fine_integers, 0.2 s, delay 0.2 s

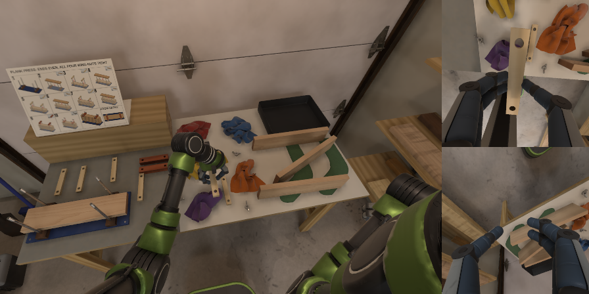R 256 -551 291, 20 0 -98, 42 91 9, 40, tips 0 -29 146, 12 28 146, -12 28 147. L 513 -61 252, 0 0 -100, 0 -100 0, 19, tips 0 18 145, 12 -18 146, -12 -18 147. Base. Camera 106 -16 977, 60 -11 -79, -18 -98 0
25617,-55070,29076,6395,28707,712,3989,0,-2923,14580,1152,2760,14640,-1152,2793,14675,51265,-6115,25222,-31394,51,-25,1893,0,1775,14494,1152,-1836,14639,-1152,-1821,14655,0,0,0

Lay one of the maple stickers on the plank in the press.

25590,-55213,29016,6396,28707,725,3966,0,-2916,14584,1151,2721,14636,-1151,2771,14683,51309,-6186,25240,-31433,46,13,391,0,515,14056,1152,-884,14361,-1151,-774,14366,397,2439,-1
